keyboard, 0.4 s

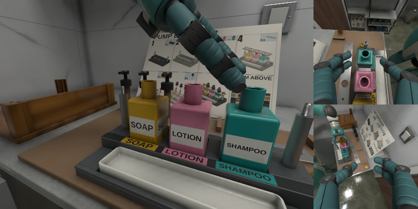R 365 -270 135, -44 73 52, 66 -14 74, 38, tips 0 -28 145, 12 26 147, -12 26 147. L 86 15 172, 64 71 -29, -42 0 -91, 65, tips 0 42 145, 12 -41 147, -12 -41 147. Base. Head 4 17. Camera 166, 0 30 95, 100 0 0

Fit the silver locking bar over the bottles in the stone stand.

L> d8 r13 w11 i3 e2 j4 x17 thumb 0 -11 0 index 0 10 0 middle 0 10 0
